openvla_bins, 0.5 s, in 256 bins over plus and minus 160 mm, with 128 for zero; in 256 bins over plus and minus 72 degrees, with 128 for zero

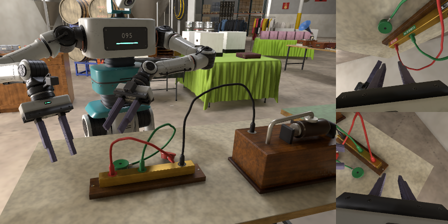R -301 122 679, 34 94 -3, -71 24 -66, 44. L -169 47 742, -36 77 -53, 90 15 -40, 44. Base. Camera 1280, 1 -93 -35

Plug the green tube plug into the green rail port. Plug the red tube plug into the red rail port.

done
